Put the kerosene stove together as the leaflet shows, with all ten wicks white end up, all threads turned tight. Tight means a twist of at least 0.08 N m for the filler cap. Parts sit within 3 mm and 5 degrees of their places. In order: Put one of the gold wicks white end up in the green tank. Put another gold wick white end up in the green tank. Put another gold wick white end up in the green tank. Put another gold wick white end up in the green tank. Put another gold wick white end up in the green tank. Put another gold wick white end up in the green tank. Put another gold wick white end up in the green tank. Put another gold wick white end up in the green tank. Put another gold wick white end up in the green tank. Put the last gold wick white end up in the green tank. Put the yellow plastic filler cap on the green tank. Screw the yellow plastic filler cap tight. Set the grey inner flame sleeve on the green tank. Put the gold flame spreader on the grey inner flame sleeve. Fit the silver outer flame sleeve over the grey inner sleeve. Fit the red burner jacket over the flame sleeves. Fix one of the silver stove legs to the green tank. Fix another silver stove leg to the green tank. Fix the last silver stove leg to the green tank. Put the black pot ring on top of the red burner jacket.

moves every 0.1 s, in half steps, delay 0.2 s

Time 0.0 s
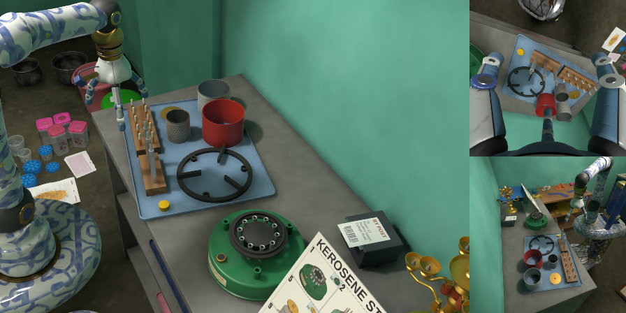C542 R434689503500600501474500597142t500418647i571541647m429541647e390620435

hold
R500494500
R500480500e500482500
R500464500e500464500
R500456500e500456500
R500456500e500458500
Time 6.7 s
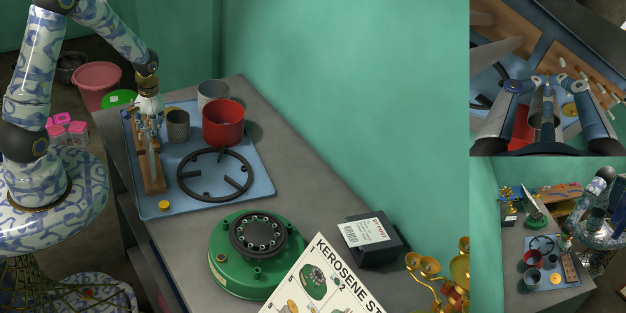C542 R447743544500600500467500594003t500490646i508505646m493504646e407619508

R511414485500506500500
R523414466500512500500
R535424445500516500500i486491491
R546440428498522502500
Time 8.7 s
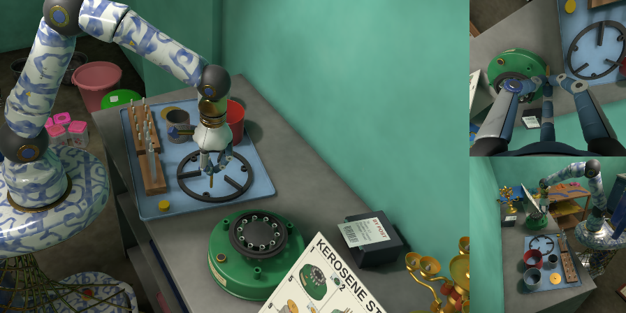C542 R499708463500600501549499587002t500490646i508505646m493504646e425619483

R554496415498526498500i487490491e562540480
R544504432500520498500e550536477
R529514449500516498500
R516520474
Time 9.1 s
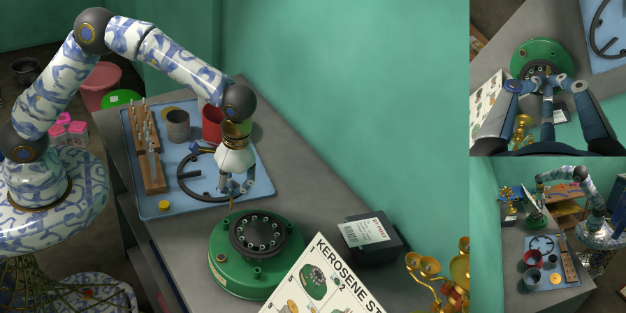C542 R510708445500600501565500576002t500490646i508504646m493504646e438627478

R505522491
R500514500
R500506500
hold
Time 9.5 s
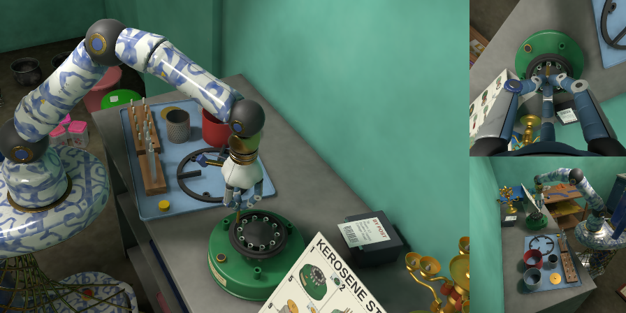C542 R512712442500600500567500574002t500490646i508504646m493504646e442630477

hold
hold
R502506502498500500500
R506514503496500500500
R509516505496500498500
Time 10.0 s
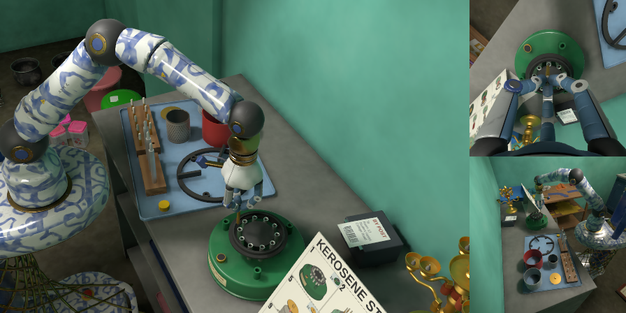C542 R512713442500600500567500574002t500490646i508504646m493504646e442630477

R506514503496500498500
R502512502
R500512500
hold
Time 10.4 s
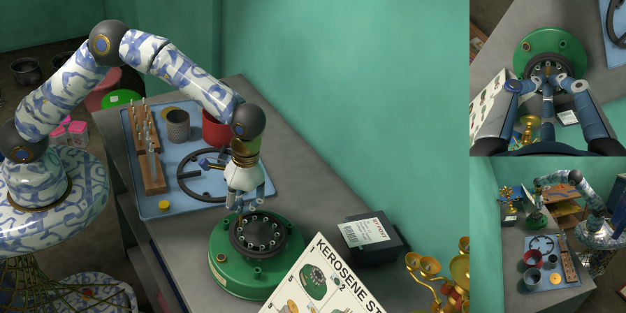C542 R514716443501600497567502574002t500490646i508504646m493504646e443631478

R500502498
hold
hold
R500500500
R500502500
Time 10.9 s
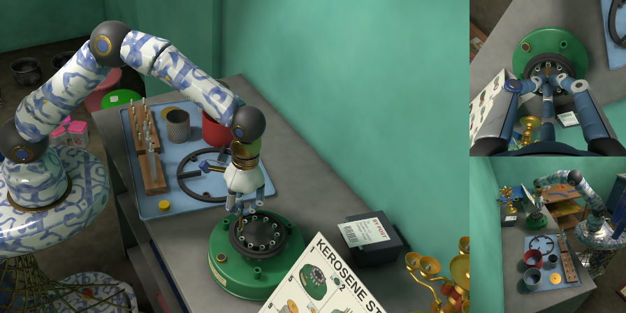C542 R514717442501600497567502574002t500490646i508504646m493504646e443632478

R500508500
R500514500
R500520500
R500526500
R500538500
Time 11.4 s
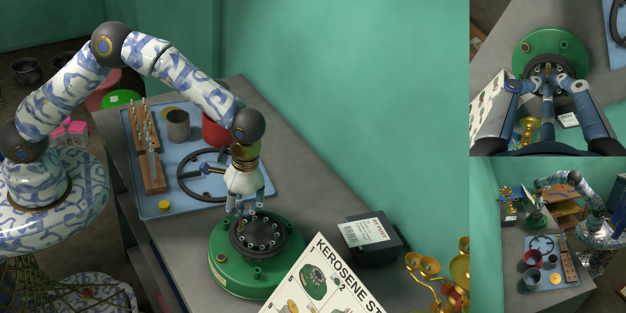C542 R514719442501600497567502574002t500490646i508504646m493504646e444632478

R500544500
R500538500
R498528500500500500500t500510495i490493494m511493493
R500516500t500503498i496498498m504498498
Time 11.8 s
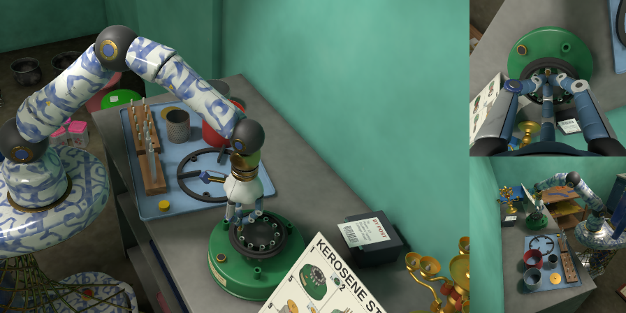C542 R514728442501600497567502574002t500490646i508504646m493504646e446635478

R500506500t500499500i501500500m499500500
Rt500499500i501501500m499501500
R500500500t500498500i501501500m498501500
Rt500498500i502501500
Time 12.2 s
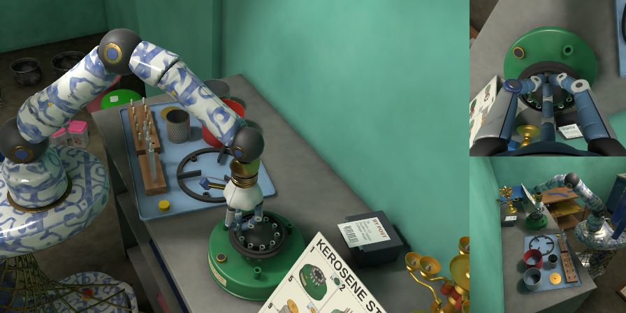C542 R514731442501600497567502574006t500488646i510505646m492505647e447636478

Rt500496500i504502500m497502500
Rt500497500m496502500
Rm496502500
R500492500m497502500
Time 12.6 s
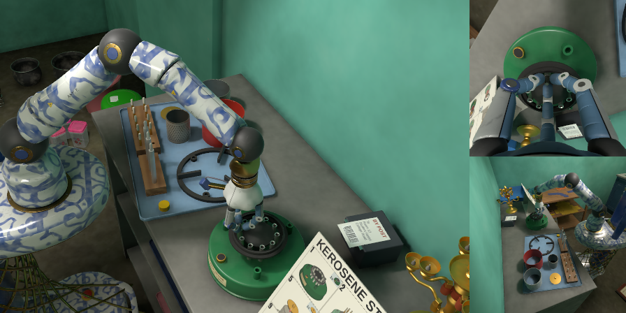C542 R514731442501600497567502574012t500485646i512507646m489506646e447636478

R500474500i501501500
R496458504500498500500e489486507
R491452511500494502500
R480454526500486502500
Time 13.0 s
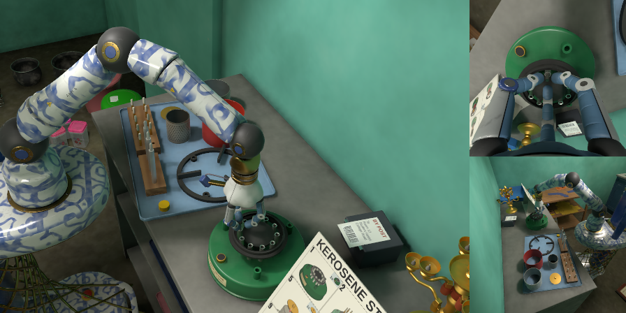C542 R514726443501600497567501574016t500484646i514508646m486508646e445634479

R462460548502476500500
R448470567502468500500
R445480575500464502500
R445486575500462502500
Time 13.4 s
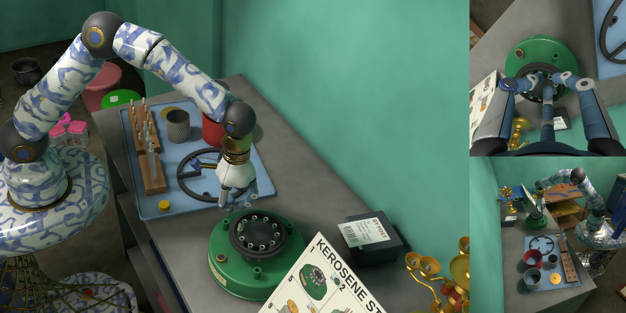C542 R506717452501600498554501584016t500484646i514508646m486508646e435625482

R442488574500462502500
R442488574500462502500
R443488576500462502500
R443490576500462504500
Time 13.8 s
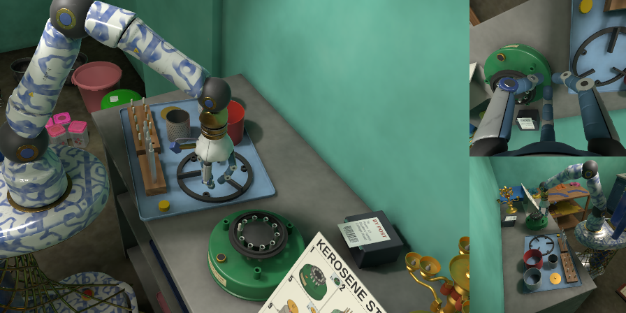C542 R494714469502600498527502596016t500484646i514508646m486508646e421617484

R442490574502462504500
R444488573502462502500
R444488573500464502500
R445490575500464502500
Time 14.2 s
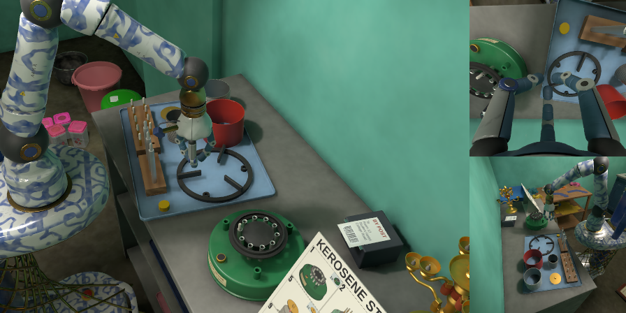C542 R481712485501600499499501600016t500484646i514508646m486508646e408611482

R445490575502462502500
R442488574502462502500
R442488574500462502500
R444490573500462502500
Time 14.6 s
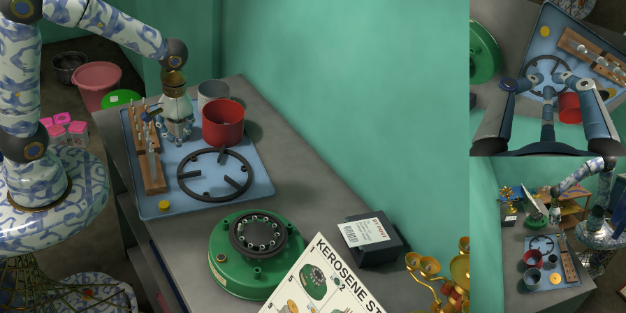C542 R468710501501600499471501596016t500484646i514508646m486508646e399609479

R444492573502462502500
R443494576502462502500
R443498576502464502500
R444510573500464502500
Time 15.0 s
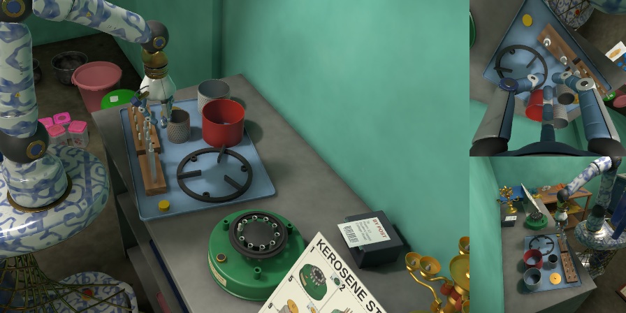C542 R456708517501600499444501583016t500484646i514508646m486508646e395608478

R444522573500462502500
R446540571502464502500
R452562563502468502500
R462578550502474502500e515516559
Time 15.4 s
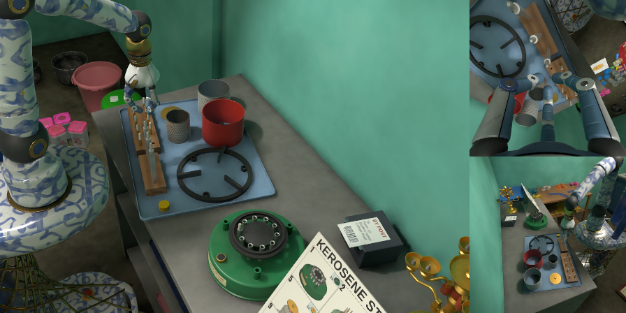C542 R443713533501600499424501565016t500484646i514508646m486508646e395609483

R477588532502484502500
R487582515502492500500
R496558504
R500532500
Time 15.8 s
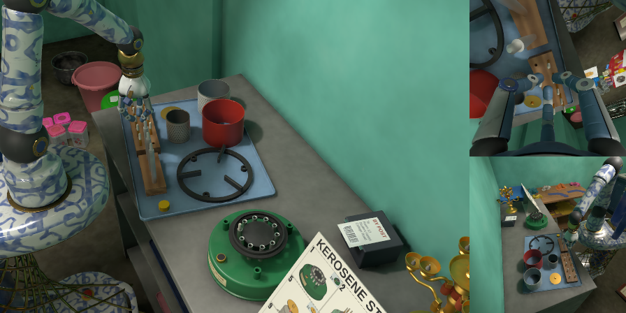C542 R437731541500600499415500553016t500484646i514508646m486508646e399613496

R500514498
hold
hold
R502500500
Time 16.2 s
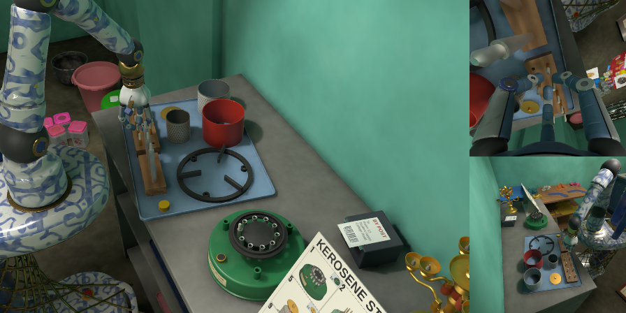C542 R437735541500600500415500553016t500484646i514508646m486508646e401614499

hold
R500500500
R500504500
R500514498
R500524498
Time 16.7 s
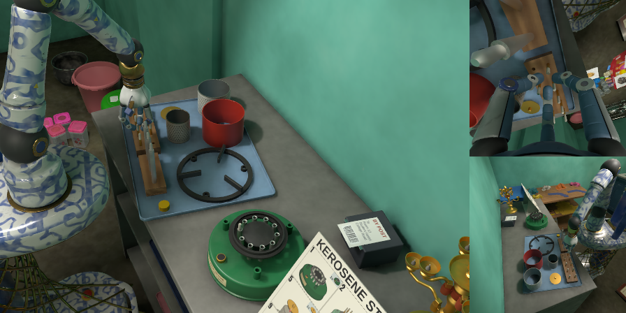C542 R437736541500600500415500553016t500484646i514508646m486508646e401614499

R500532500
R500534500t500504500i496498500m504498500
R500526500
R500516500t500504500i496498500m504497500
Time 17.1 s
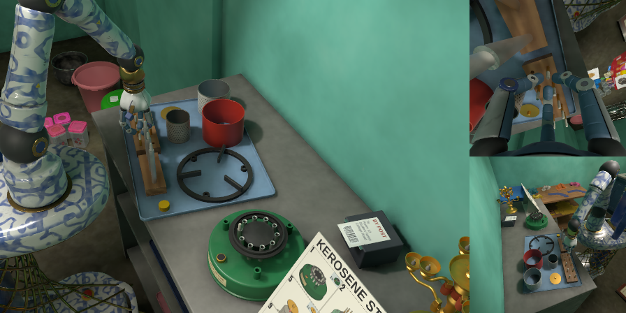C542 R437741541500600500415500553016t500484646i514508646m486508646e404616503

Rt500504500i496497500m504497500
Rt500504500i496498500m504497500
Rt500504500i496497500m504497500
R500492500t500502499i496498498m504498498
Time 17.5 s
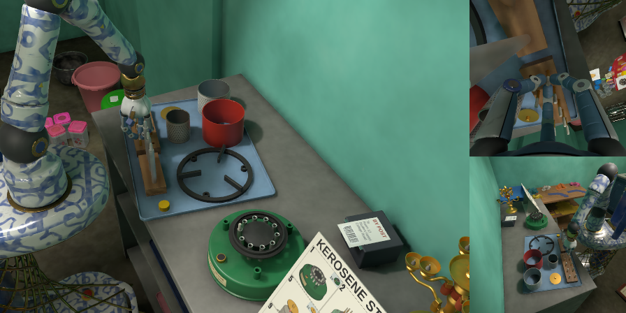C542 R437744541500600500415500553006t500489647i510506647m491505647e405617504

R500474500t500507495i490494493m510494493
R500448498t500512493i485491489m516491489
R500422496t500512493i485491489m516491489
R501404490500504500500
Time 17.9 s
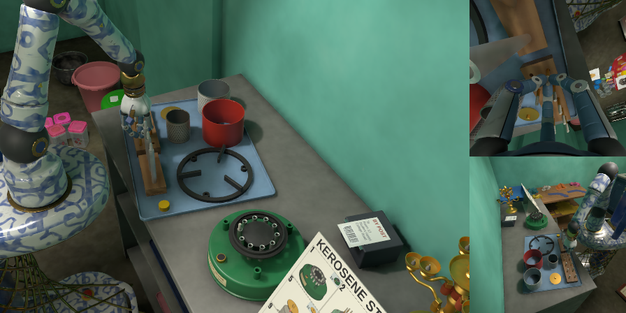C542 R437740541500600500415500553002t500490646i508505646m492504646e402615500

R502398478498506500500i486492491m515492490
R502404460498510502500
R504416437498514502500
R505436419498520500500
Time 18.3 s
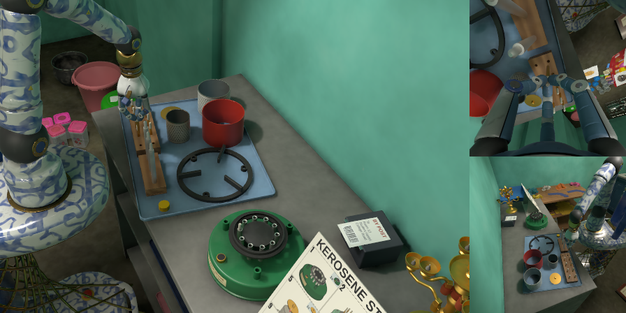C542 R437720538500600500417500556002t500491646i508504646m492504646e394609485

R505460403498524500500
R508478395498526502500
R520488392498526502500
R532494395498528500500
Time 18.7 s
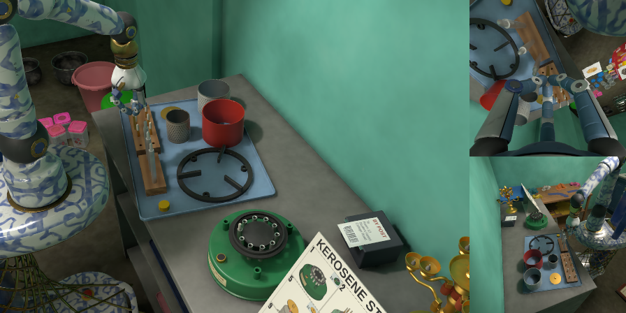C542 R439708519500600500427500568002t500491646i508504646m492504646e386607468

R543498402498528500500
R554498407498528500500
R564498410498530500500
R568498411498530500500
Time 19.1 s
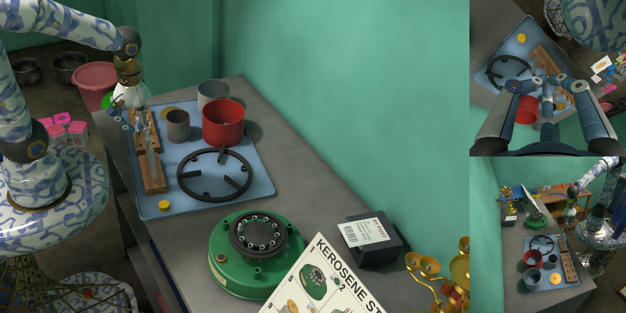C542 R447706498500600501442499581002t500491646i508504646m492504646e383607463

R573498417498528500500
R577500421498528498500
R581500422498528498500
R581500422498526498500
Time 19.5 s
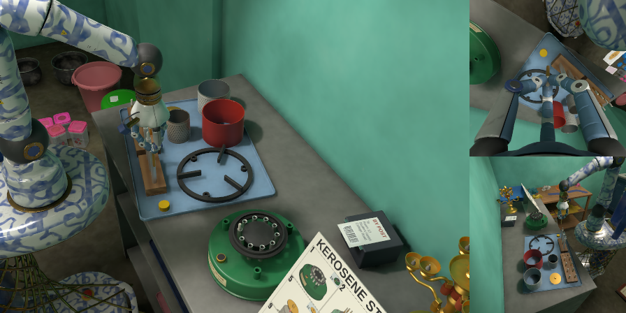C542 R464706477499600501463499593002t500491646i508504646m492504646e392607469

R584502426498526498500e585520546
R586502428498528498500
R588500430498528498500
R586502428498526498500
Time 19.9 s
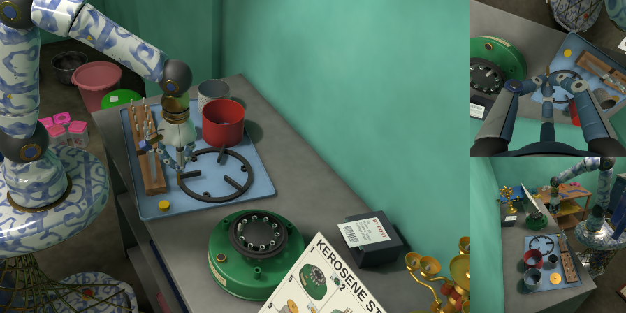C542 R479706463499600501480499598002t500491646i508504646m492504646e410611479

R586502428498526498500
R586504430498526498500
R586506430500526498500
R577510437500524498500
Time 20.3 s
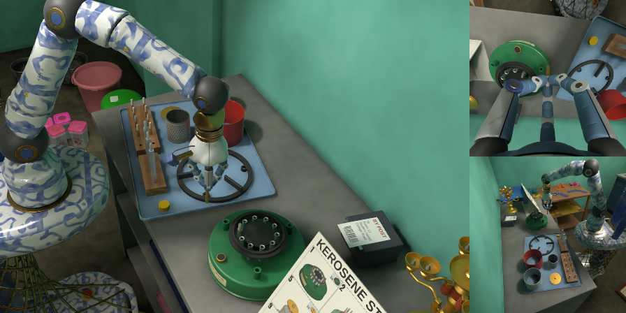C542 R498705448499600500500500600002t500491646i508504646m492504646e430621480

R560518450500520498500
R539524466500512498500
R521526484500506498500e524524498
R506522495
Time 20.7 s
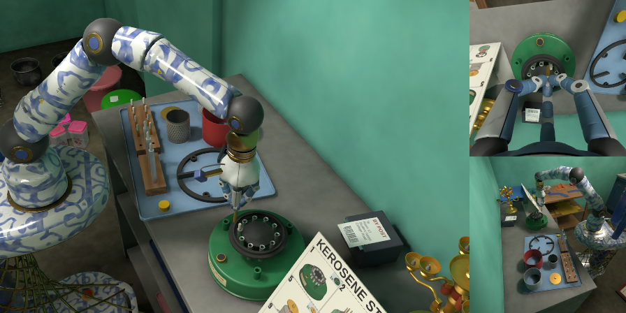C542 R513708436499600500516500599002t500491646i508504646m492504646e444632474

R500512500
R500506498
hold
hold
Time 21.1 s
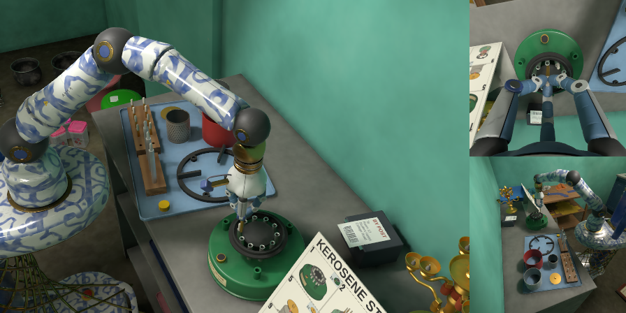C542 R514712435500600501517500599002t500491646i508504646m492504646e445633474

Ri487491491
hold
hold
R500512502498500496500
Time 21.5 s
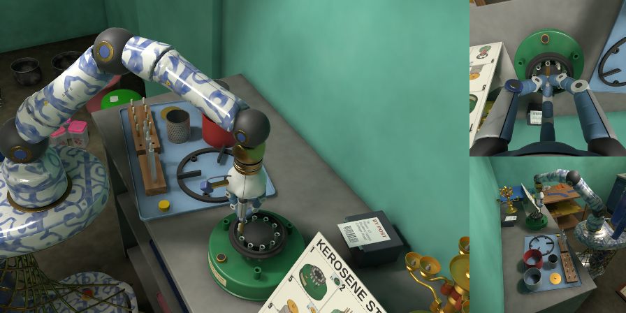C542 R514712435500600500517500599002t500491646i508504646m492504646e445633474

R500524504497500494500
R500524502
R500518500
R500514500
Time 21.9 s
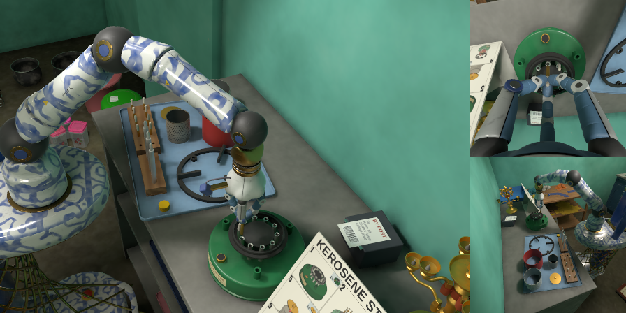C542 R514715436502600499517500599002t500491646i508504646m492504646e445633475

R500514500
R500520500
R500528500
R500538500
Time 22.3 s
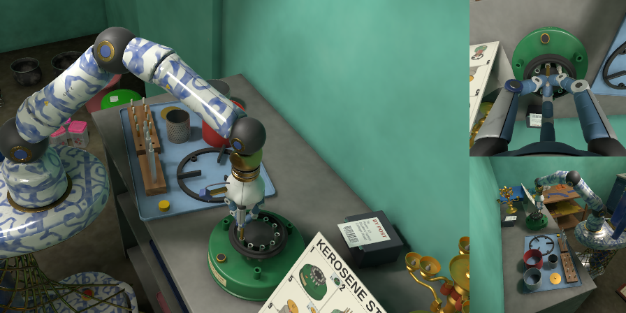C542 R514720435502600499517500599002t500491646i508504646m492504646e446634475

R500544500
R500538500
R498528500t500509496i490493494m512494493
R498516500t500503499i496498498m504498498
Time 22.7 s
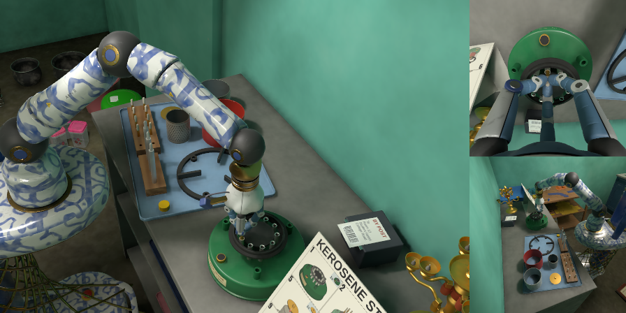C542 R515728435502600499517500599002t500491646i508504646m492504646e448637475

R500506500t500499500i501500500m499500500
Ri501501500m499501500
Rt500498499i501501499m499501499
Rt500498499i502501499m498501499
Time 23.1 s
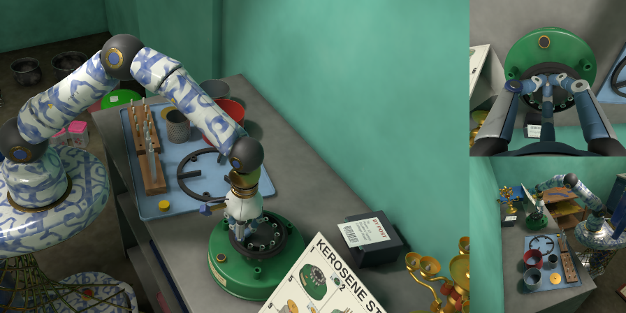C542 R514731435502600499517500599005t500489646i509505646m491505647e449637475

Rt500496500i504502500m496502500
hold
Rm497502501
R500492500t500499500
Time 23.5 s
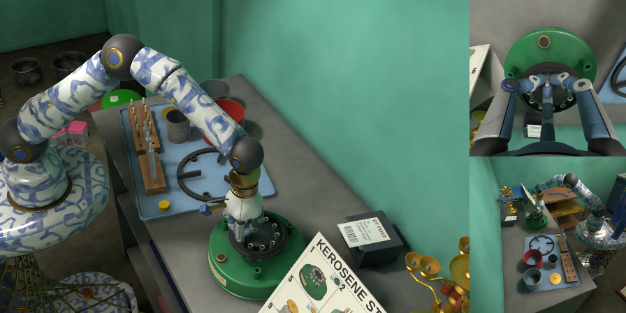C542 R514731435502600499517500599011t500486646i512507646m488506646e449637475

R500474500t500499500i501501500m499501500
R496458504
R491454511500498500500e481480514
R483458530500496500500
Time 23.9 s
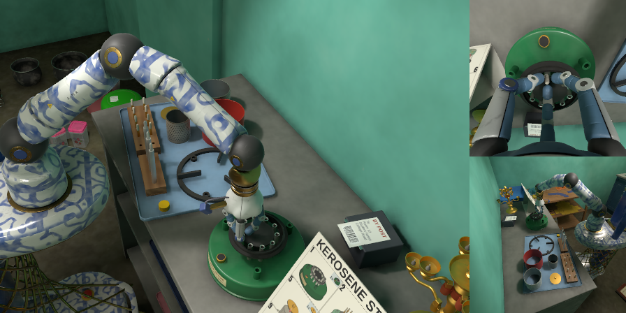C542 R514727436502600499517500599015t500484646i514508646m486508647e447635475

R467470559500494500500
R453480581500492500500
R448490589500490502500
R446496593500490502500
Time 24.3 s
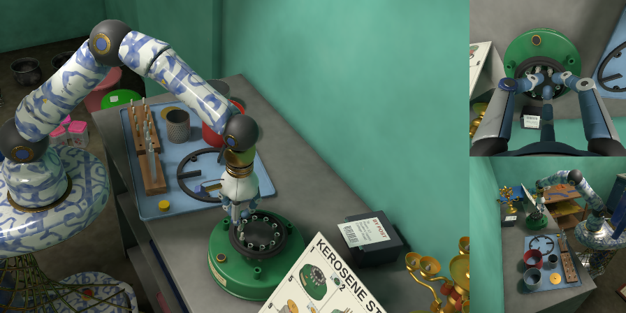C542 R509719445503600499514500599016t500484646i514508646m486508646e438627482

R446500593500492502500e441468536
R444500593500490502500e443474531
R445500595500490502500
R446500595502490502500
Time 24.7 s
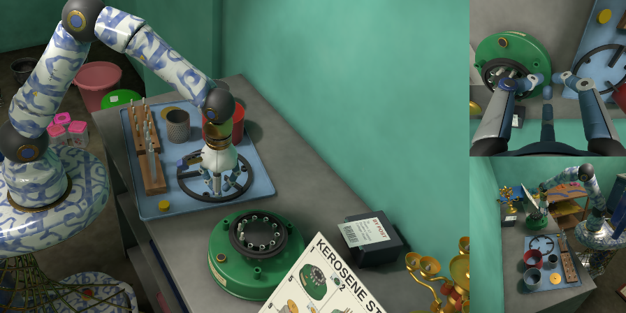C542 R497718465503600499507501600016t500484646i514508646m486508646e424619489

R446500593502490502500
R446502593500490502500
R446502593500490502500
R446500593500492502500
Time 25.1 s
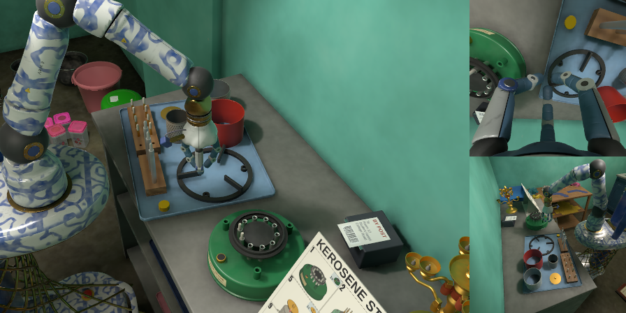C542 R485719486502600500499500600016t500484646i514508646m486508646e412614491

R446500593500492502500e463492511
R446500593500490502500e467494513
R446500595502490502500e473496511
R446502593502490502500e477498512
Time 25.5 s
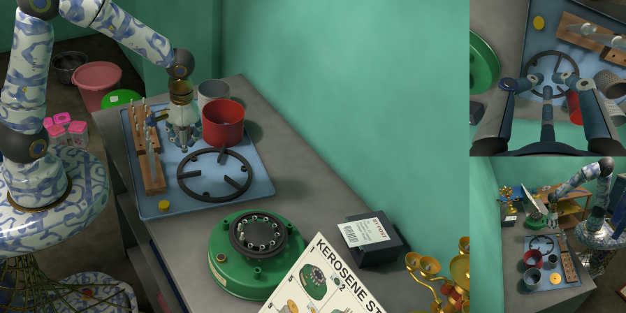C542 R473719506502600499492501600016t500484646i514508646m486508646e404612493

R444502593502490502500e480500518
R446504593500490502500
R446508593500490502500
R446516591502490500500
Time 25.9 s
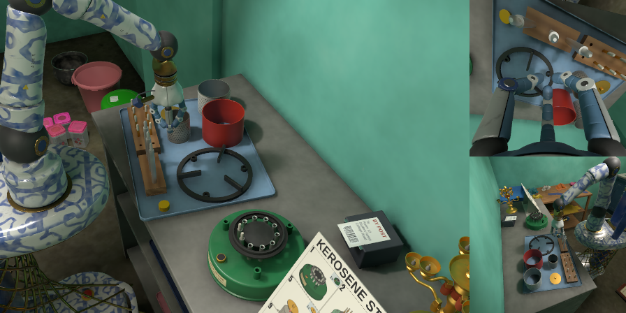C542 R460719527501600500485500599016t500484646i514508646m486508646e399612497

R448526589502492500500
R453538581502492502500
R462552568502492502500
R474556545
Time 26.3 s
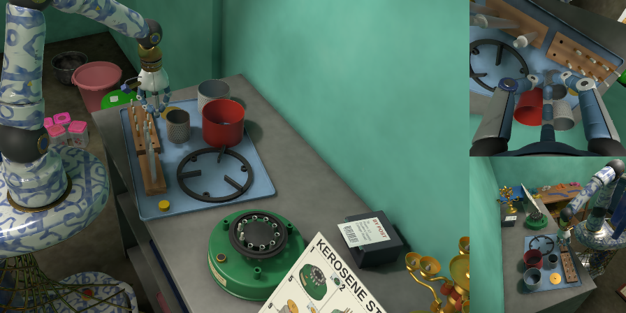C542 R449724547501600499478501598016t500484646i514508646m486508646e397616506

R488546521
R498530504
R500514500
Re494504505
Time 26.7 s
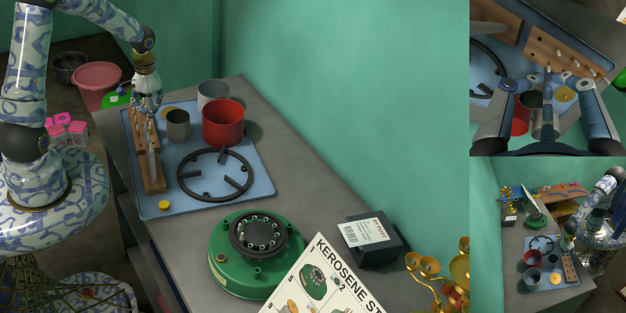C542 R444734555500600500475500597016t500484646i514508646m486508646e398620513

hold
hold
hold
hold
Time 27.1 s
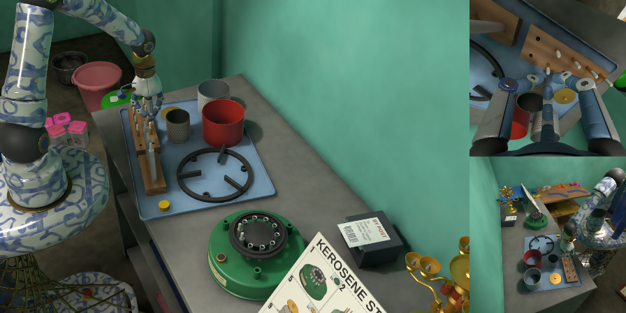C542 R444736555500600500475500597016t500484646i514508646m486508646e397620514

hold
R500510498
R498522498498498500500
R498532498
R498534500t500502500i498499500m502499500
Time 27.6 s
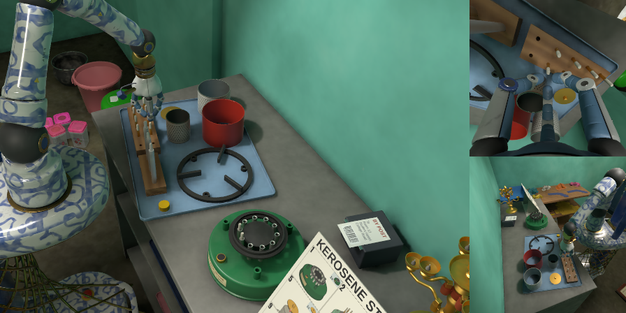C542 R444737555500600500475500597016t500484646i514508646m486508646e398621515

R500528500t500504500i497498500m504498500
R500520500i497498500m504498500
R500510500t500504500i496498500m504498500
Rt500504500i496498500m504498500
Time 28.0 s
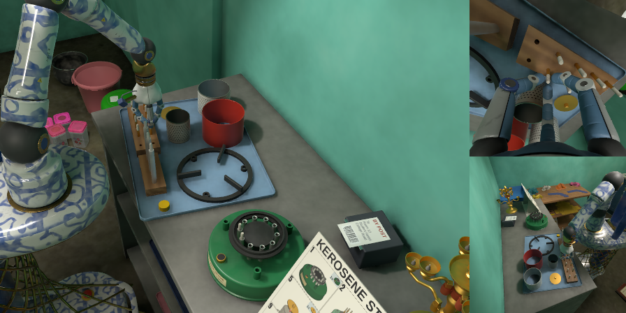C542 R444744555500600499474501597011t500487646i512507646m488507647e400624518

R500500498t500504500i496498500m504498500
R500498500t500501500i499500500m501500500
R500482500t500504498i494496496m507496496
R500462498t500508495i488493492m513492492
